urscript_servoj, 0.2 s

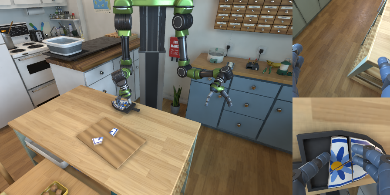R joints 2 -4 115 25 -102 115, 432 -220 903, -8 -24 -97, -32 -91 25, 37, tips 0 -28 145, 12 26 146, -12 27 146. L joints 44 6 105 61 -106 41, 538 425 988, 75 -4 -66, -9 -99 -5, 126, tips 0 75 145, 12 -74 147, -12 -74 147. Torso joints 682. Base. Camera 1424 -29 1591, -85 -1 -53, -2 100 0
servoj([0.0296, -0.0670, 2.0127, 0.4288, -1.7783, 2.0010]) # right
rq_move(179) # right
set_thumb([0.000, -0.028, 0.145]) # right
set_index([0.012, 0.026, 0.146]) # right
set_middle([-0.012, 0.027, 0.146]) # right
servoj([0.7666, 0.0973, 1.8280, 1.0660, -1.8451, 0.7234]) # left
rq_move(0) # left
set_thumb([0.000, 0.075, 0.145]) # left
set_index([0.012, -0.074, 0.147]) # left
set_middle([-0.012, -0.074, 0.147]) # left
set_torso([0.682])
set_base([0.000, 0.000, 0.0000])

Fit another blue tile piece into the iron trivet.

servoj([0.0411, -0.0698, 2.0145, 0.4292, -1.7831, 1.9908]) # right
set_middle([-0.012, 0.026, 0.147]) # right
set_base([0.000, 0.000, -0.0002])
